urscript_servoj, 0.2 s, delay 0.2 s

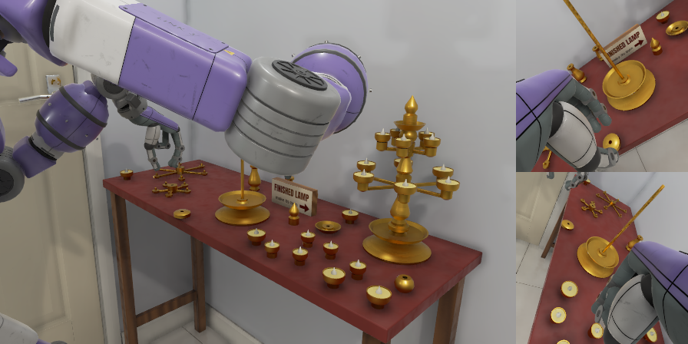R joints 67 53 -47 96 89 -68 -40, 491 -197 195, 1 0 -100, 36 93 1, 0, tips 21 44 80, 18 48 125, 6 44 74, -10 40 66. L joints 26 7 -20 133 -5 -99 20, 406 108 169, 1 0 -100, -100 0 -1, 28, tips 15 -25 124, 23 -68 125, 7 -68 125, -10 -40 66. Torso joints 465. Base. Camera -106 -715 431, 67 68 -29, 71 -70 1
servoj([1.1770, 0.9253, -0.8171, 1.6794, 1.5491, -1.1807, -0.7067]) # right
rq_move(255) # right
set_thumb([0.021, 0.044, 0.080]) # right
set_index([0.018, 0.048, 0.125]) # right
set_middle([0.006, 0.044, 0.074]) # right
set_ring([-0.010, 0.040, 0.066]) # right
servoj([0.4485, 0.1305, -0.3468, 2.3248, -0.0850, -1.7353, 0.3432]) # left
rq_move(181) # left
set_thumb([0.015, -0.025, 0.124]) # left
set_index([0.023, -0.068, 0.125]) # left
set_middle([0.007, -0.068, 0.125]) # left
set_ring([-0.010, -0.040, 0.066]) # left
set_torso([0.465])
set_base([0.000, 0.000, 0.0000])

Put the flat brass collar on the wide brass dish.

servoj([1.1776, 0.9269, -0.8177, 1.6876, 1.5460, -1.1803, -0.6992]) # right
set_thumb([0.021, 0.044, 0.081]) # right
set_index([0.017, 0.048, 0.125]) # right
set_middle([0.006, 0.043, 0.074]) # right
servoj([0.4457, 0.1327, -0.3436, 2.3300, -0.0818, -1.7361, 0.3427]) # left
set_thumb([0.015, -0.026, 0.124]) # left
set_index([0.024, -0.068, 0.125]) # left
set_middle([0.006, -0.068, 0.125]) # left
set_base([0.086, 0.007, 0.1760])
